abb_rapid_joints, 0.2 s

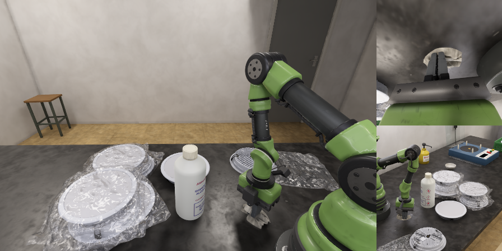R joints 21 58 141 5 -20 -98, 168 -66 14, -4 2 -100, -99 14 4, 2. Camera 64 314 439, 63 -65 -43, -72 -69 0
MoveAbsJ [21.4,58.5,141.0,4.8,-19.8,-98.2], vmax, fine, tool0;
g_MoveTo 2.1;

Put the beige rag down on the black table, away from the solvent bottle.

MoveAbsJ [21.1,58.0,136.9,4.1,-14.8,-99.8], vmax, fine, tool0;
g_MoveTo 0.0;
